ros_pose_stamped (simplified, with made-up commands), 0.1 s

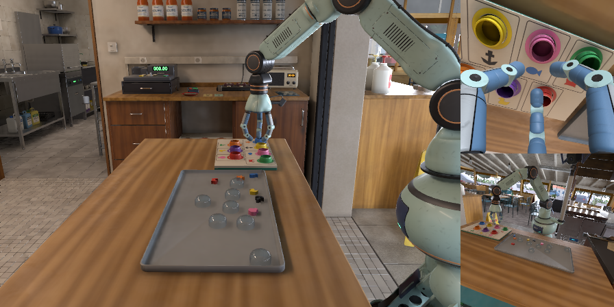R 531 -149 82, 1 0 -100, -19 98 0, 36, tips 0 -26 147, 22 13 146, -23 13 146. Base. Camera 177 991 389, 36 -89 -30, -93 -37 -1
pose: {position: {x: 0.5310, y: -0.1492, z: 0.0818}, orientation: {x: -0.096, y: 0.995, z: -0.001, w: 0.004}}
gripper: {position: 0.0356}
thumb: {thumb_x: 0.0000, thumb_y: -0.0257, thumb_z: 0.1469}
index: {index_x: 0.0221, index_y: 0.0130, index_z: 0.1464}
middle: {middle_x: -0.0228, middle_y: 0.0125, middle_z: 0.1465}
base: {forward: 0.0000, left: 0.0000, turn_left: 0.000}

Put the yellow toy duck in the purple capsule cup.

pose: {position: {x: 0.5158, y: -0.0874, z: 0.0818}, orientation: {x: -0.053, y: 0.999, z: 0.003, w: 0.003}}
gripper: {position: 0.0355}
thumb: {thumb_x: 0.0000, thumb_y: -0.0259, thumb_z: 0.1473}
index: {index_x: 0.0219, index_y: 0.0130, index_z: 0.1464}
middle: {middle_x: -0.0235, middle_y: 0.0128, middle_z: 0.1466}
